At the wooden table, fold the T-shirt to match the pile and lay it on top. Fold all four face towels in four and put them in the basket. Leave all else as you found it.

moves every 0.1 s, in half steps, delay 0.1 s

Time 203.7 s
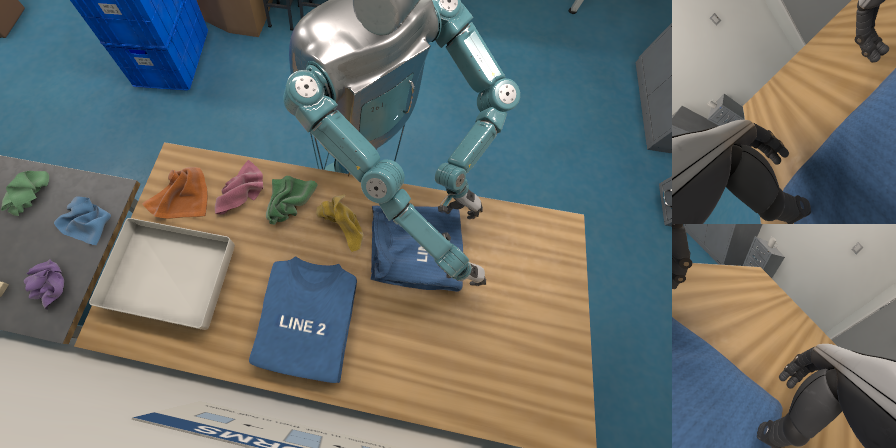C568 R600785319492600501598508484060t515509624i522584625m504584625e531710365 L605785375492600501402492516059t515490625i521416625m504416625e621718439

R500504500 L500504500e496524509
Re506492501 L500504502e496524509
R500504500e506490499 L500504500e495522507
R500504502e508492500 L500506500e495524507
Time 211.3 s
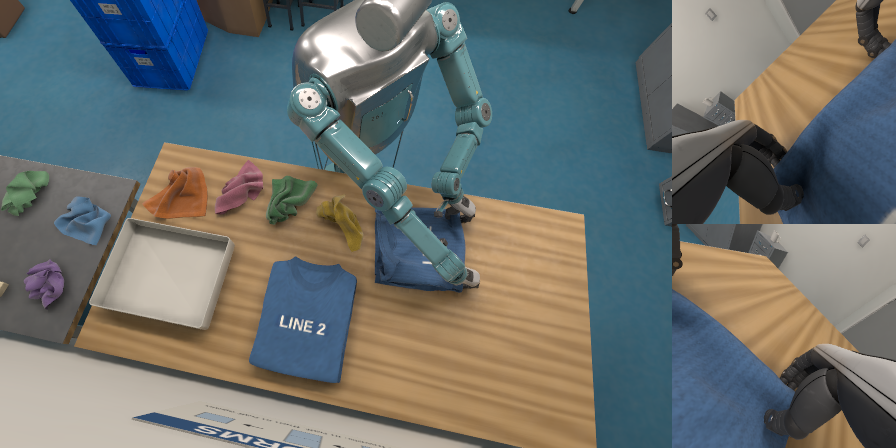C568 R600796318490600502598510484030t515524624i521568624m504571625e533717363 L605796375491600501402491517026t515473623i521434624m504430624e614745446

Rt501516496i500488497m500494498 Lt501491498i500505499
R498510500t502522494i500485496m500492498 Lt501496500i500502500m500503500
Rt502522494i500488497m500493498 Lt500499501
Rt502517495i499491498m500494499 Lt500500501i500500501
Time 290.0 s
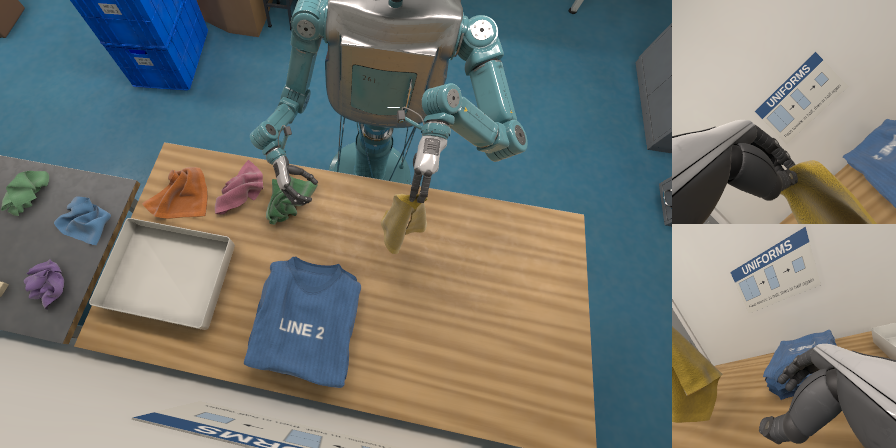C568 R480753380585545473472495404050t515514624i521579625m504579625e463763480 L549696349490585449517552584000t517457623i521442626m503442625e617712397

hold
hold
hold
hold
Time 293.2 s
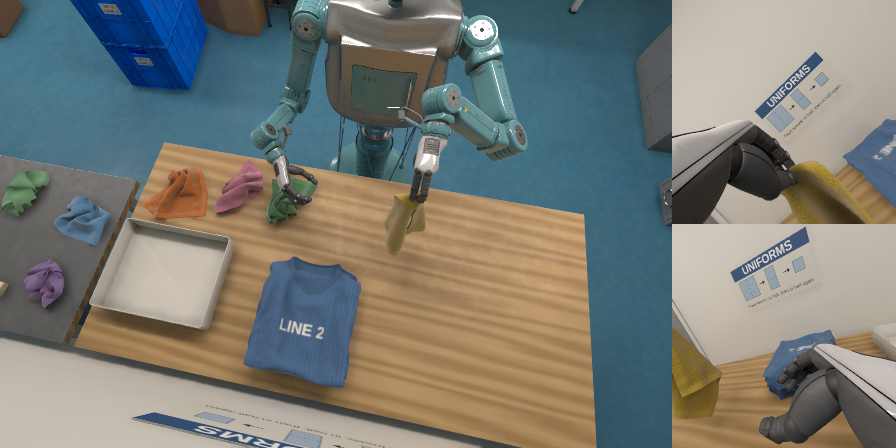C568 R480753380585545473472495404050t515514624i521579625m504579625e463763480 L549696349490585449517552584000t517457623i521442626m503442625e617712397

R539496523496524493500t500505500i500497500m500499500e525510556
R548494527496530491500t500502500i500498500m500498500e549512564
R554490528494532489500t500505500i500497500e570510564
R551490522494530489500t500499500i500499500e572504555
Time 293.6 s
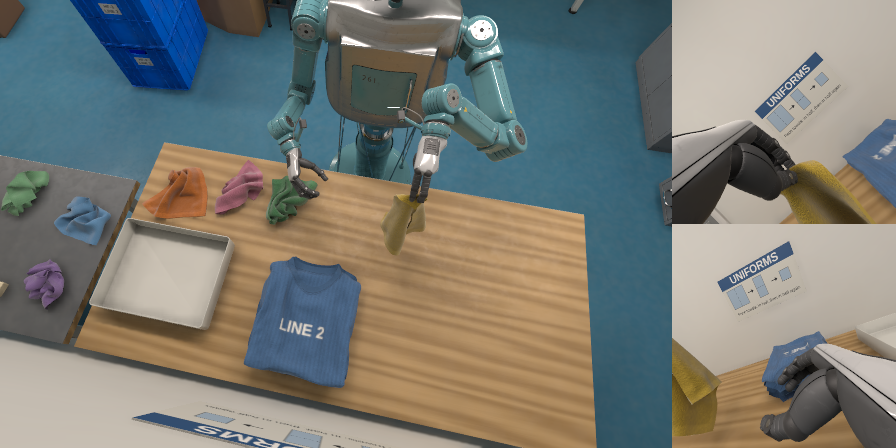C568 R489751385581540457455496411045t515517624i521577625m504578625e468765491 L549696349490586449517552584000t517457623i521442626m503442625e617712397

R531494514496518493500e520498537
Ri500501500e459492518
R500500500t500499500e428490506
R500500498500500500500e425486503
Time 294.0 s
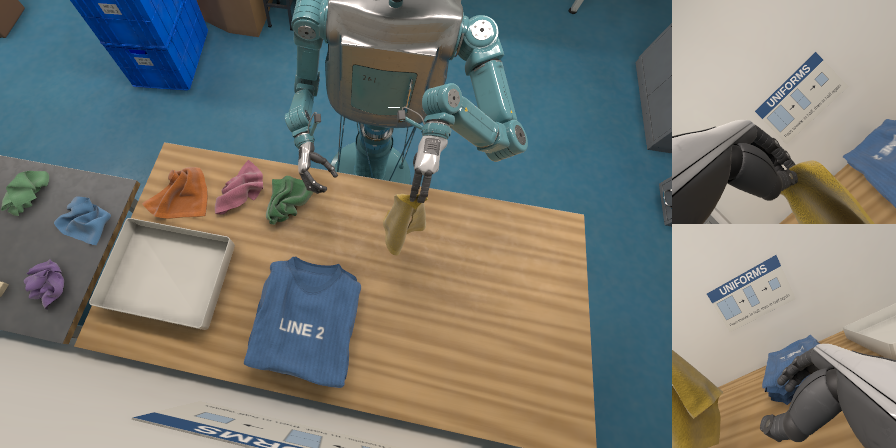C568 R494750387577536447445496417045t515517624i521577625m504577625e472765499 L549696349490585449517552584000t517457623i521442626m503442625e617712397

Re427484500
R500500500e430480497
R505500503500502498500t500501500e455486501
R526498507497514495500t500505500i500497500m500499500e535508513
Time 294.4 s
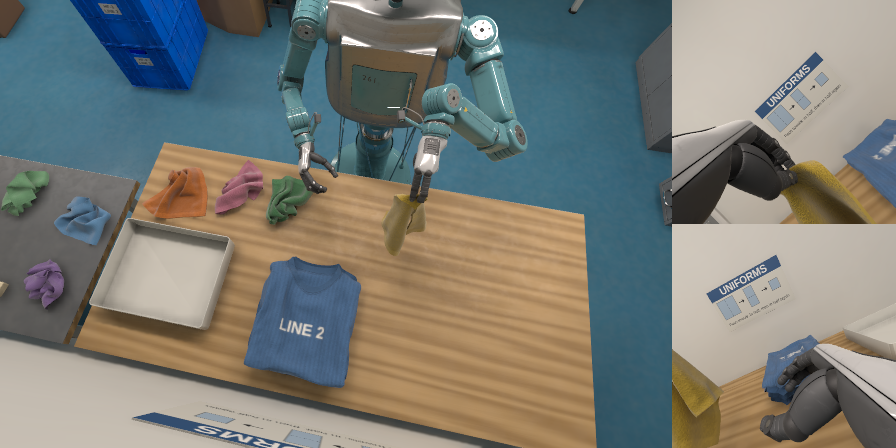C568 R494750387577536447444496417046t515516624i521577625m504577625e457762499 L549696349490585449517552584000t517457623i521442626m503442625e617712397

R545496511496526493500t500502500i500498500m500498500e607524528
R555494511496532491500t500505500i500496500e641520531
R551494508496530491500t500499500i501500500e625508526
R529496502497518495500i500501500e547502509
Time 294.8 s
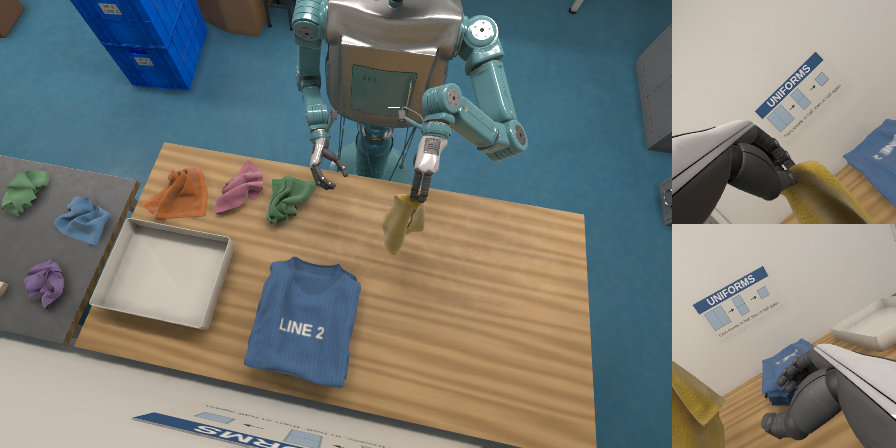C568 R503749388568529433430498429039t515520624i521574625m504575625e473765504 L549696349490585449517552584000t517457623i521442626m503442625e617712397

R510498500i500501500e464500491
Re422498479
Re415494474
Re414488468
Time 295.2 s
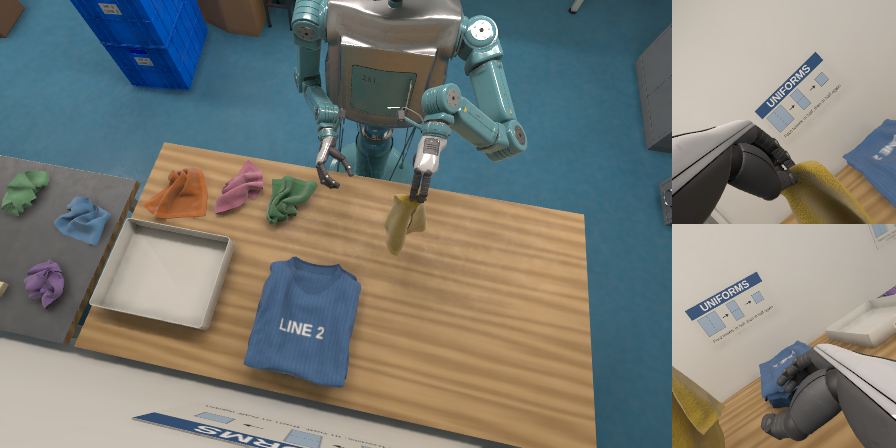C568 R505748388564528429426498433042t515518624i521575625m504575625e473765503 L549696349490585449517552584000t517457623i521442626m503442625e616712397

Re415484464
R508500498500506498500t500501500i500499500m500499500e453490469
R528498497499518494500e540510488
R550496496496528493500t500502500m500500501e608524499
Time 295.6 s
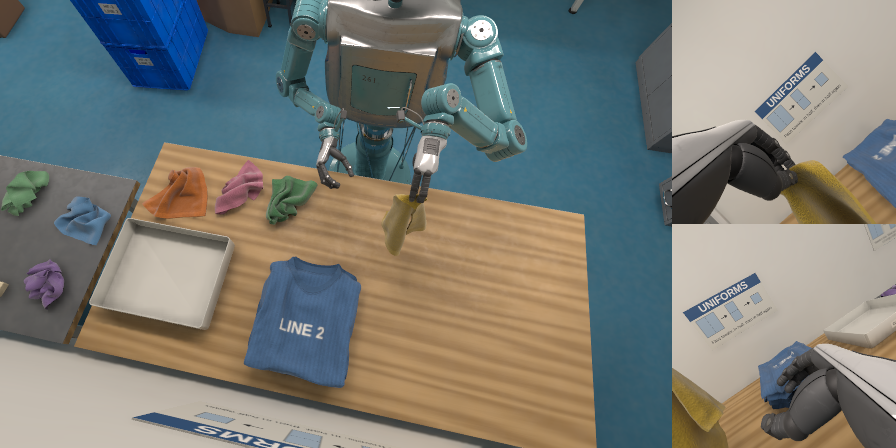C568 R506748388562527426424498435041t515519624i521575625m504575625e458762497 L548696349490586449517552584000t517457623i521442626m503442625e616712397

R564496492495532495500t500501500m500499500e618520491
R557494491493528497500e578510470
R531494494496516499500e507502454
Re455498446
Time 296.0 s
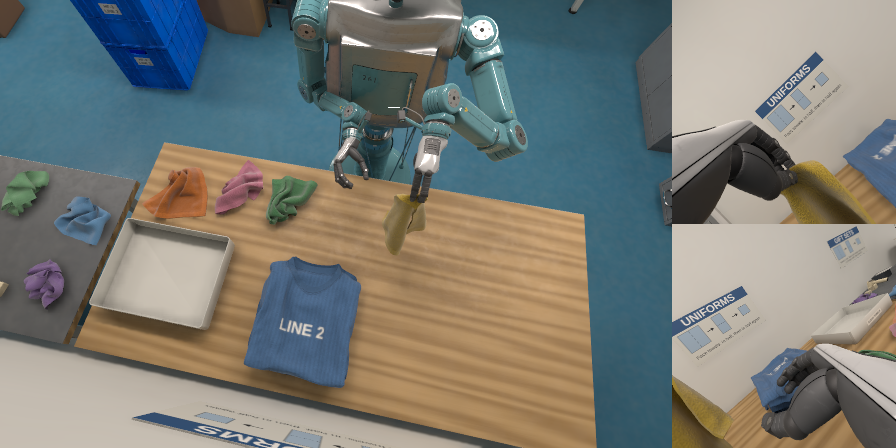C568 R518747386547522414412499452039t515520625i521574625m504574625e478766494 L549696349490585449517552584000t517457623i521442626m503442625e617712397

Re435492441
Re437486439
Re441480438
R502500500500500500500i500499500e449478439
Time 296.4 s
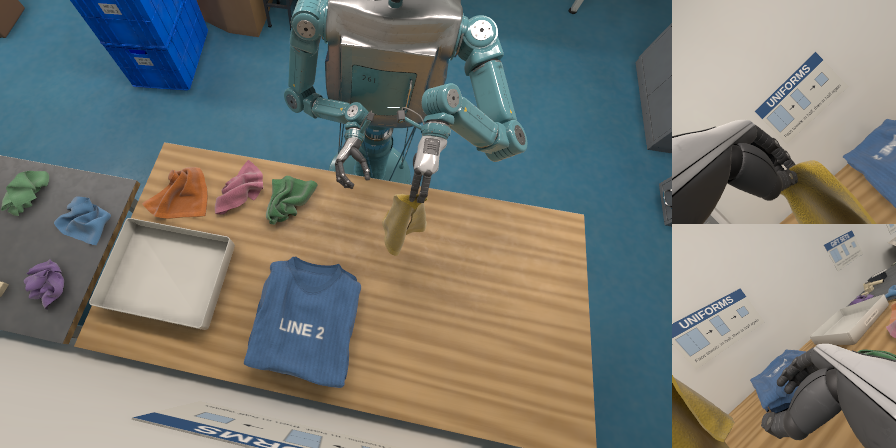C568 R518747386546522414412499453039t515520625i521574625m504574625e467765482 L549696349490585449517552584000t517457623i521442626m503442625e616712397

R519500494498510498500e501490445
R548498484496522499500t500501500e567502448
R568494481494530499500m500499500e611506456
R569494480493534497500e622500466
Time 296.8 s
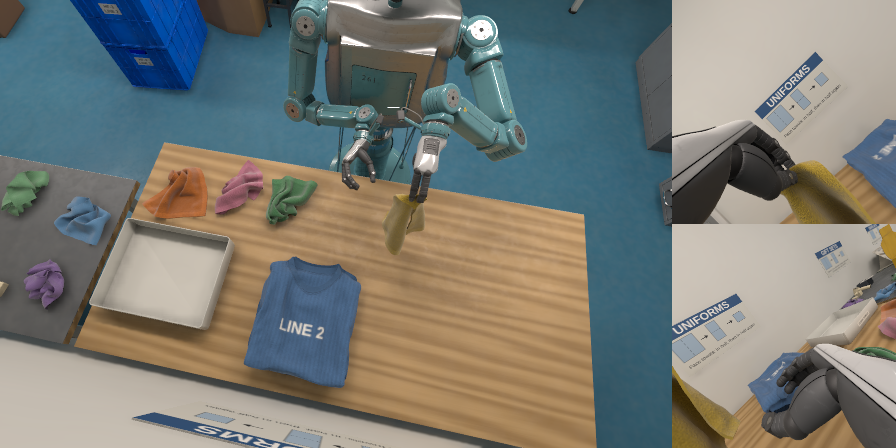C568 R524746384537519409407499463038t515520625i521573625m504574625e468763470 L549696349490586449517552584000t517457623i521442626m503442625e616712397

R548496486495524497500e580490464
R521498494e518484456
Re480482451
Re474478450
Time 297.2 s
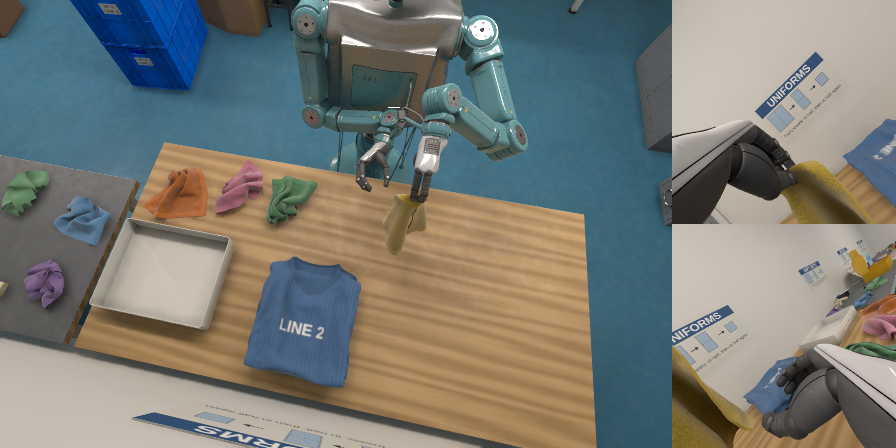C568 R531746381523515404403499476037t515520625i521573625m504573625e484761462 L549696349490585449517552584000t517457623i521442626m503442625e617712397

R511500494500508500500i500499500e502476451
R529500484498522498500e555476459
R540498478496526499500e580478474
R536498475496522499500e572480484
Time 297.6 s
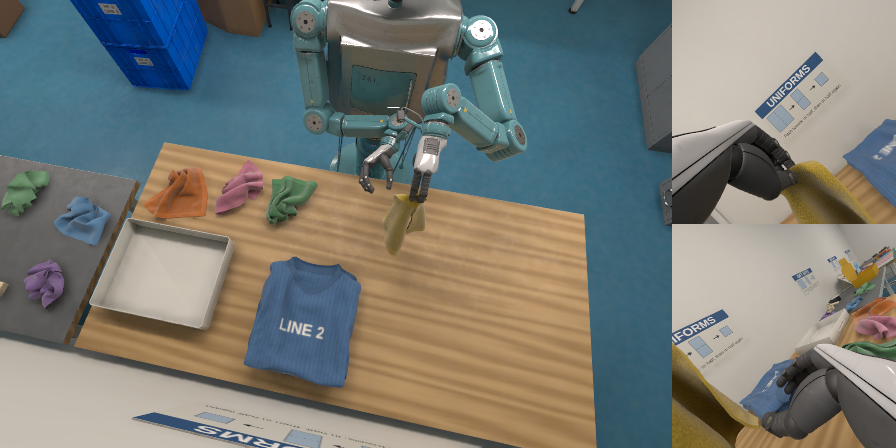C568 R535746379514514402401499486037t515521625i521572625m504573625e486756452 L549696349490586449517552584000t517457623i521442626m503442625e616712397

R523502471498512498500e547480480
R511504465e521478473
R504504467500500500500e505480475
R501504475500500500500e503486483
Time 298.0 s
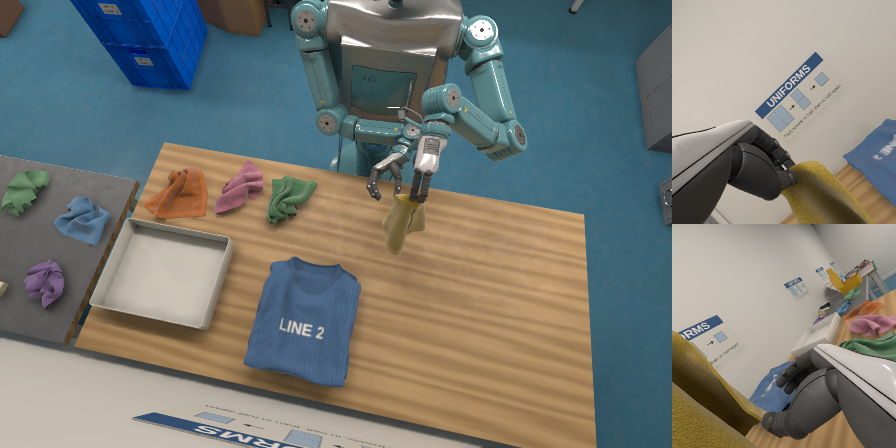C568 R539746372506512401400500494037t515521625i521572625m504573625e496752448 L549696349490585449517552584000t517457623i521442626m503442625e616712397

R501502485
hold
hold
hold
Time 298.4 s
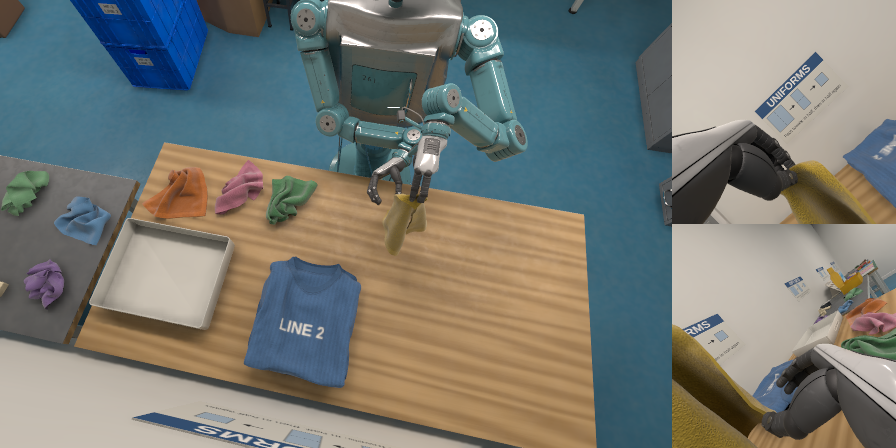C568 R539746370506512401400500494037t515521625i521572625m504573625e497750445 L549696349490585449517552584000t517457623i521442626m503442625e617712397

hold
hold
hold
hold
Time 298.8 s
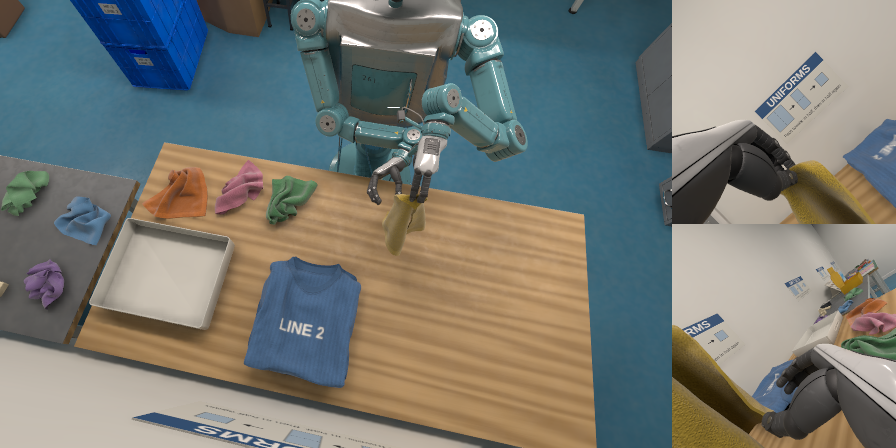C568 R539746370506512401400500494037t515521625i521572625m504573625e497750445 L549696349490585449517552584000t517457623i521442626m503442625e617712397

hold
hold
hold
hold
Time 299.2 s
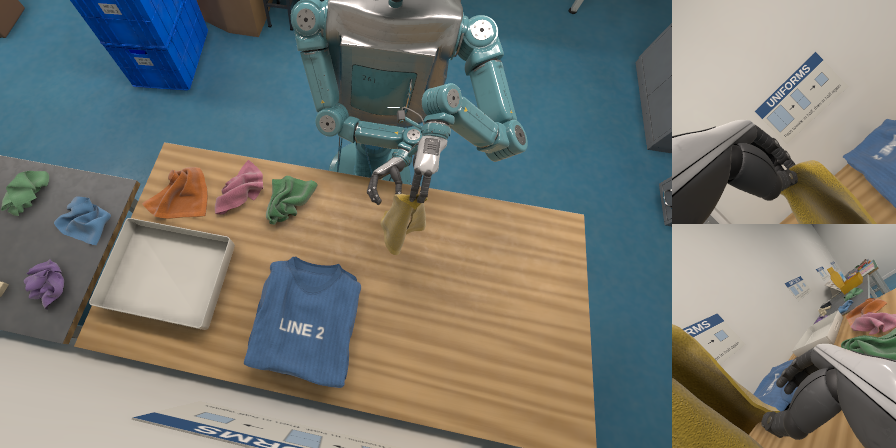C568 R539746370506512401400500494037t515521625i521572625m504573625e497750445 L549696349490585449517552584000t517457623i521442626m503442625e617712397

hold
hold
hold
hold
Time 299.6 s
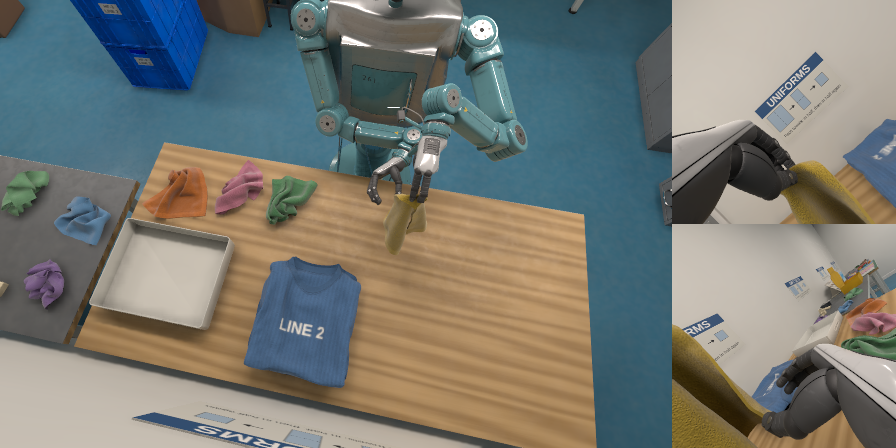C568 R539746370506512401400500494037t515521625i521572625m504573625e497750445 L549696349490585449517552584000t517457623i521442626m503442625e617712397

hold
R500502492500494500500t500499500i500501500m500501500
R503504485500488500500t500497500i500503500m500503500
R502504477500480500500i500504500e466496484
R502506469502476500500e454488472
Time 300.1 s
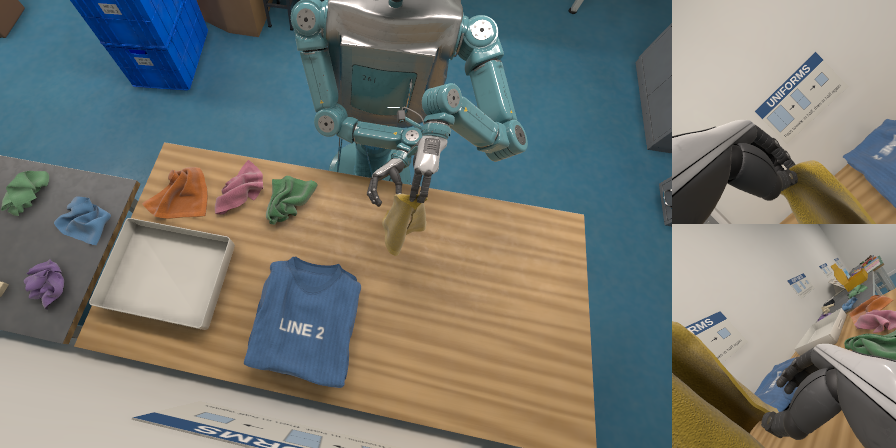C568 R539747368510512401401500490039t515520625i521573625m504574625e495750445 L549696349490585449517552584000t517457623i521442626m503442625e617712397

R501504465502482500500i500501500e471486475
R501504465e493488485
R502502469e504490489
R501502473e506490491
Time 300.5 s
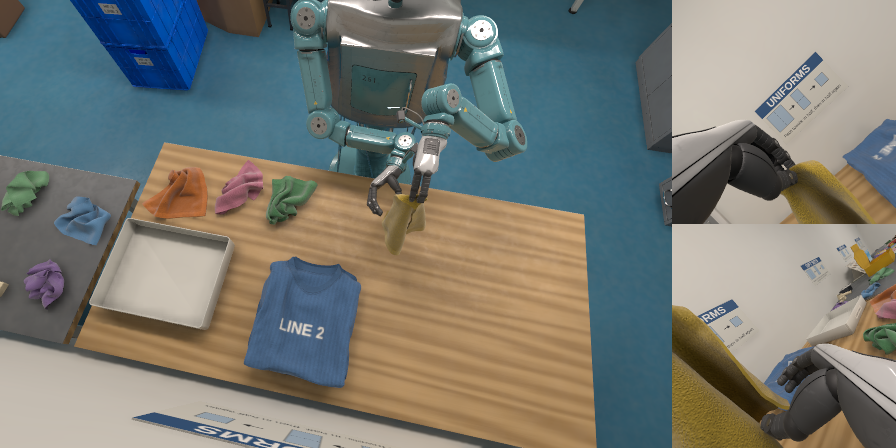C568 R540748361522512403402500478043t515518625i521576625m504576625e490748440 L549696349490585449517552584000t517457623i521442626m503442625e616712397

R500502480e502490489
R499500486e500488488
R501500494
hold
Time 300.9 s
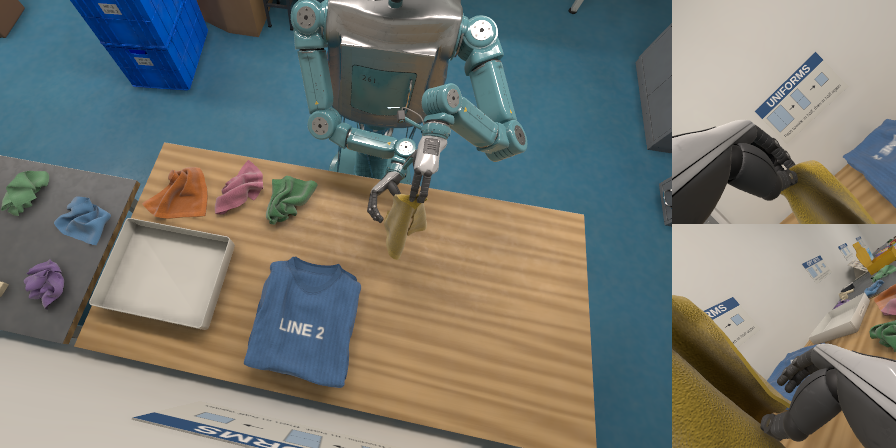C568 R540748357522513403402500478043t515518625i521576625m504576625e491745438 L549696349490586449517552584000t517457623i521442626m503442625e616712397

hold
hold
hold
hold
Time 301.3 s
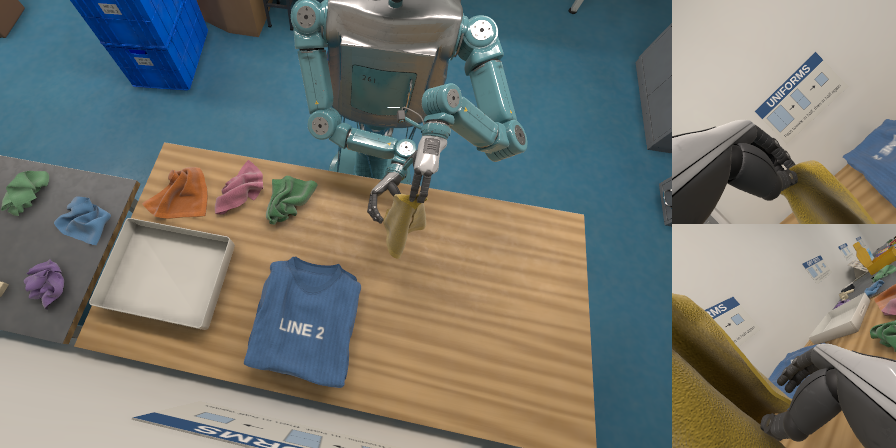C568 R540748356522513403402500478043t515518625i521576625m504576625e491745438 L549696349490585449517552584000t517457623i521442626m503442625e616712397

Rt500501500i500499500m500499500
Rt500511498i500494499m500497499
Rt500503500i500498500m500498500
Rt500507499i500496500m500498500
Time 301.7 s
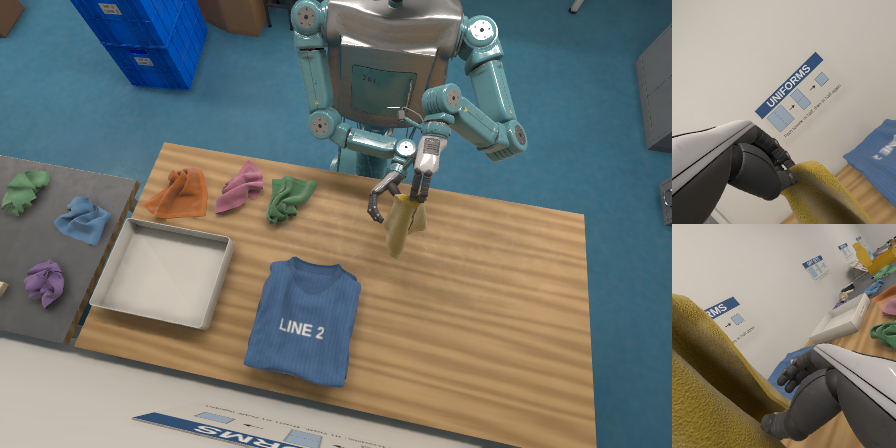C568 R540748356522513403402500478040t515520624i521574625m504575625e491745438 L549696349490585449517552584000t517457623i521442626m503442625e617712397

Rt501518496i500488498m500493499
Rt500501500i500499500m500500501
Rt501508499i500494499m500496500
Rt499492502i500503501m500500501
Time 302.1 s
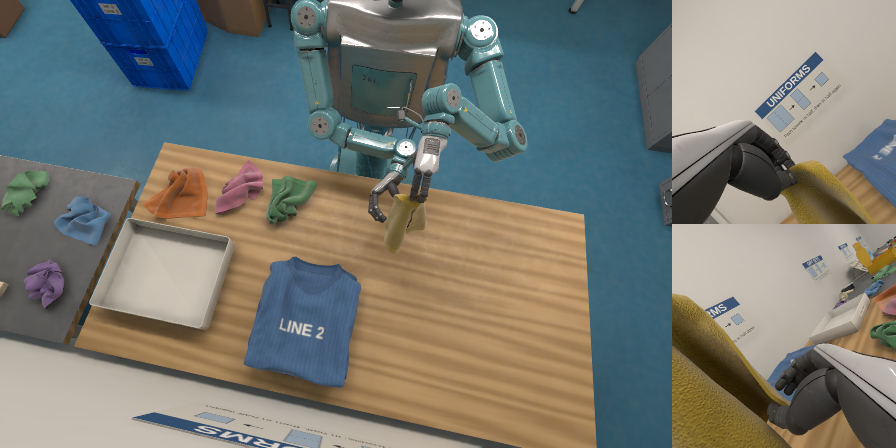C568 R540748356522513403402500478019t516534622i521565624m504570624e491745438 L549696349490585449517552584000t517457623i521442626m503442625e617712397

Rt500498501m500499500
Rt500505499i500496499m500497499
Rt502518495i499488497m500493498
Rt500499501i500500501m500498501
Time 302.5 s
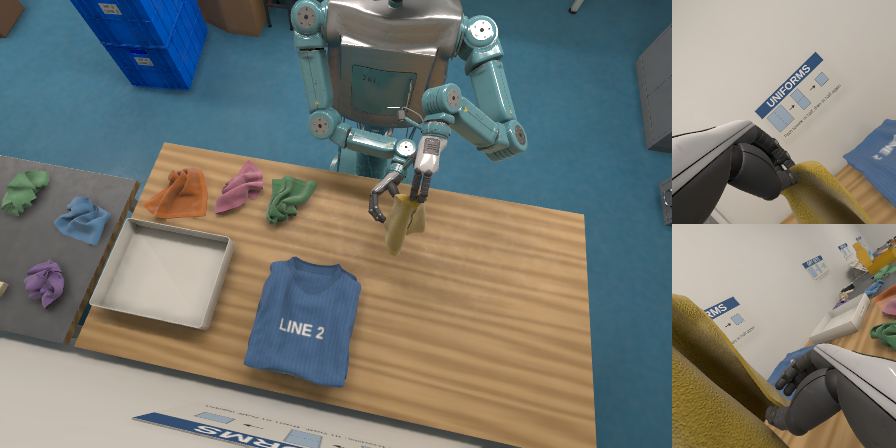C568 R540748356522513403402500478024t515529624i521567625m504570625e491745438 L549696349490585449517552584000t517457623i521442626m503442625e617712397

Rt500498501i500502501m500500501
Rt500507498i500495499m500497499
Rt503526489i499482493m500490496
Rt499497501i500501501m500498500
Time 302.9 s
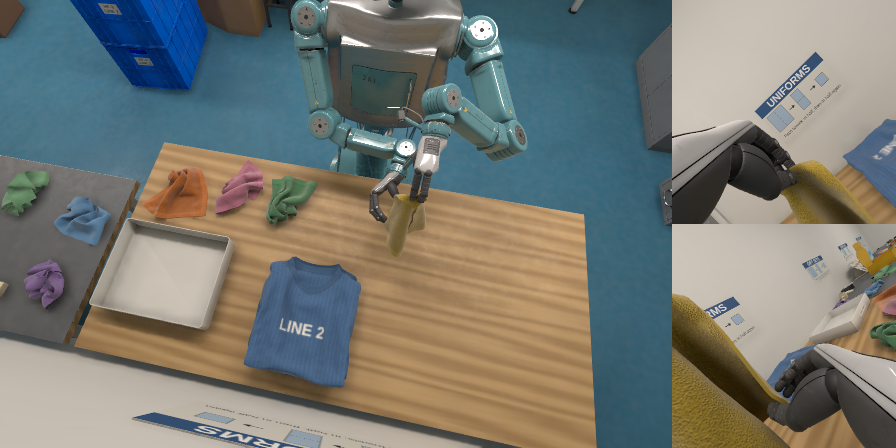C568 R540748356522513403402500478014t516535623i521563625m504566625e491745438 L549696349490585449517552584000t517457623i521442626m503442625e617712397

Rt499493503i501504502m500503502
Rt501507498i500494499m500500501
Rt503523490i500484494m500493497
Rt503522491i499485494
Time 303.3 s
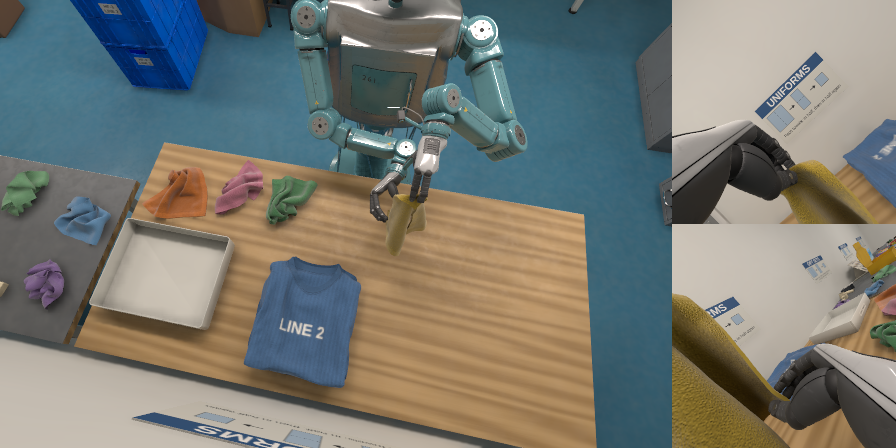C568 R540748356522513403402500478009t515538623i521560625m504564625e491745438 L549696349490585449517552584000t517457623i521442626m503442625e617712397

Rt503527486i499481491m500491496
Rm500494498
Rt505529483i499477489m500493497
Rt506530483
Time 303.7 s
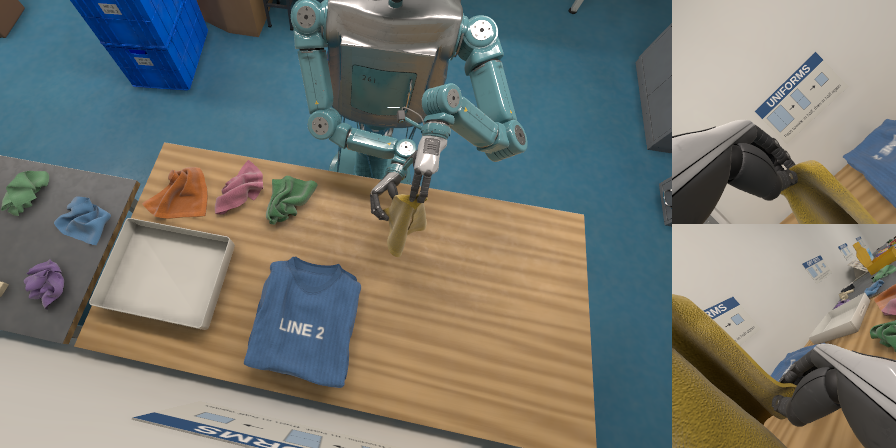C568 R540748356522513403402500478000t515543621i519558624m504556622e491745438 L549696349490585449517552584000t517457623i521442626m503442625e617712397

Rt506531482i500475488m501493497
Ri497477489
Ri497477489m501492497
hold
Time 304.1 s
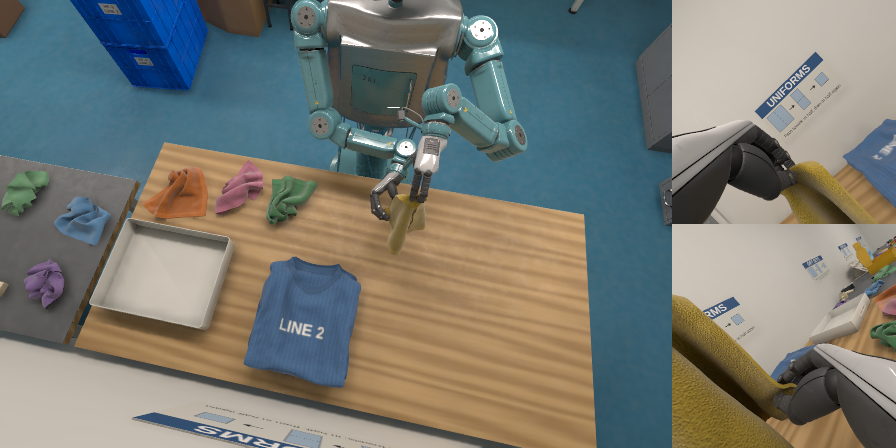C568 R540748356522513403402500478000t515546621i522557624m504556622e491745438 L549696349490586449517552584000t517457623i521442626m503442625e617712397

Rt505530482i497476488
Rm500492497
hold
Rt506531482
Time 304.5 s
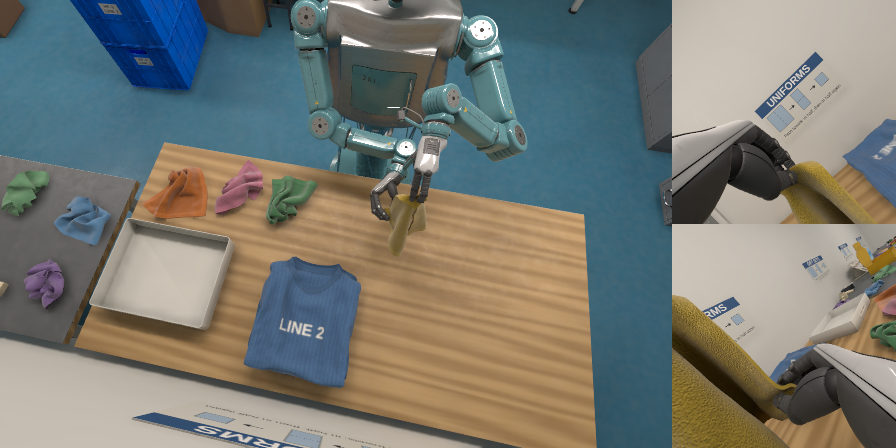C568 R540748356522513403402500478000t514545621i522557624m504555622e491745438 L549696349490586449517552584000t517457623i521442626m503442625e617712397

hold
Ri498475488m501491497
Rt506531481m501491496
hold
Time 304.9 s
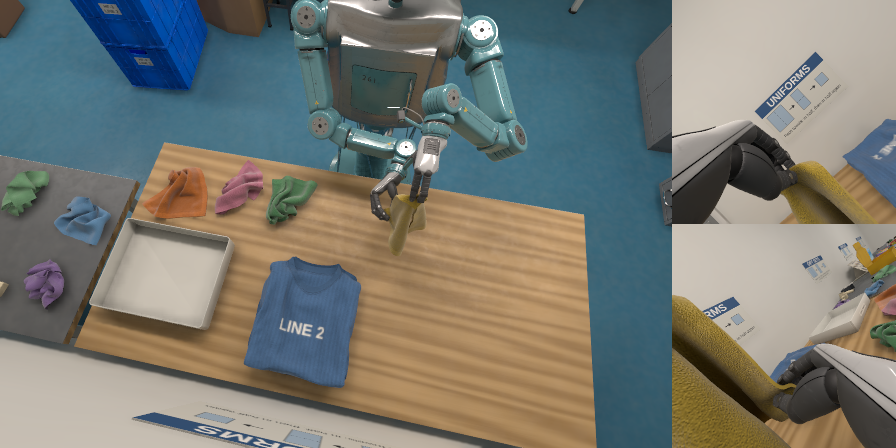C568 R540748356522513403402500478000t514546622i522557625m504555623e491745438 L549696349490586449517552584000t517457623i521442626m503442625e617712397

Rt506532481i498474487m500491496
hold
R494498499500498502500
R483496497504494507500m501490496 L502498498502500502500
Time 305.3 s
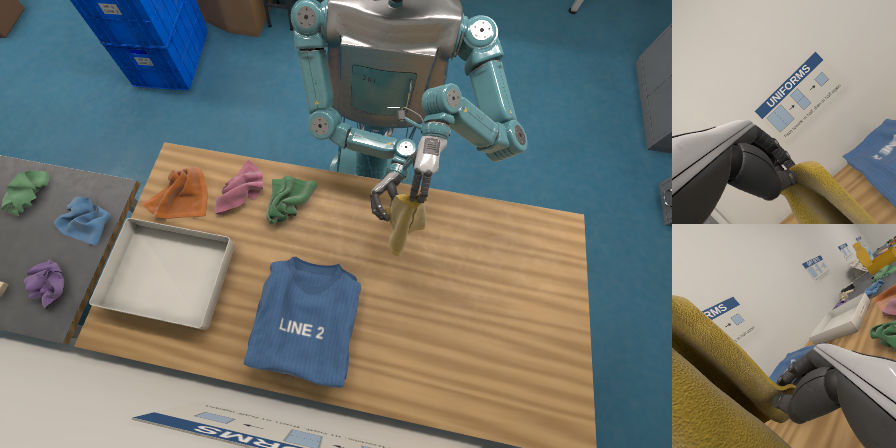C568 R540748356522513403403500478000t514545622i522556625m503555623e491745438 L549696349490586449517552584000t517457623i521442626m503442625e617712397

R471492496509490513500t506533480 L501500496503500504500
R458488494512488518500 L501502494505500505500
R452486493514486522500 L500504492505500505500
R452484493515484524500e426482488 L500506492505500505500
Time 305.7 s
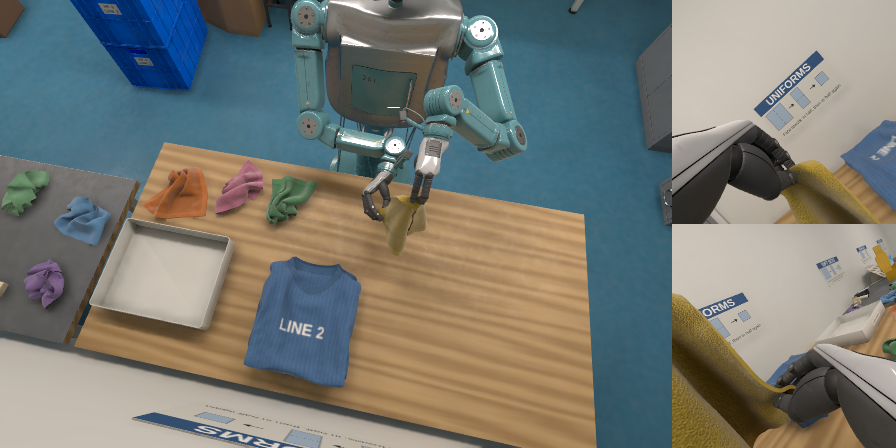C568 R533746356527522406405491470000t514545622i522555625m503555623e482745437 L549696348487587452515550585000t517457623i521442626m503442625e617712397

R454482493515484524500 L500508492505500505500
R456482492515484524500 L502508491505500505500
R457482490515484524500 L502510491505500505500
R457480490515484524500 L502510489505500505500
